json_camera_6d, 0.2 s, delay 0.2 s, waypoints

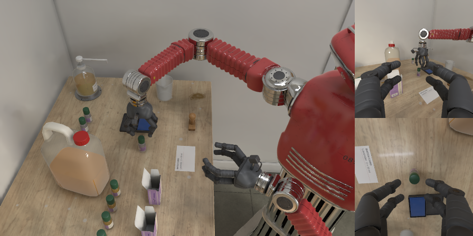R -138 48 1188, -1 71 70, -100 -7 6, 50, tips 19 -34 147, 18 32 147, -18 30 146, -18 -30 146. L 107 119 924, -83 -39 40, 55 -58 59, 55, tips 18 35 147, 18 -36 146, -18 -36 146, -18 36 146. Camera 967, 0 -71 -70
{"right": {"position": [-0.138, 0.048, 1.188], "rotation": [-0.094, 0.698, -0.710, -0.996, -0.070, 0.062], "gripper": 0.050, "thumb": [0.019, -0.034, 0.147], "index": [0.018, 0.032, 0.147], "middle": [-0.018, 0.030, 0.146], "ring": [-0.018, -0.030, 0.146]}, "left": {"position": [0.107, 0.119, 0.924], "rotation": [-0.003, -0.716, -0.698, 0.554, -0.582, 0.595], "gripper": 0.055, "thumb": [0.018, 0.035, 0.147], "index": [0.018, -0.036, 0.146], "middle": [-0.018, -0.036, 0.146], "ring": [-0.018, 0.036, 0.146]}}

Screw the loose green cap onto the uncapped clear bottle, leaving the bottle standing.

{"right": {"position": [-0.128, 0.020, 1.160], "rotation": [-0.093, 0.693, -0.715, -0.978, -0.197, -0.063], "gripper": 0.053, "thumb": [0.019, -0.035, 0.147], "index": [0.018, 0.035, 0.147], "middle": [-0.018, 0.034, 0.147], "ring": [-0.018, -0.034, 0.147]}, "left": {"position": [0.108, 0.119, 0.924], "rotation": [-0.009, -0.716, -0.698, 0.555, -0.584, 0.592], "gripper": 0.055, "thumb": [0.018, 0.036, 0.147], "index": [0.018, -0.036, 0.146], "middle": [-0.018, -0.036, 0.146], "ring": [-0.018, 0.036, 0.146]}}
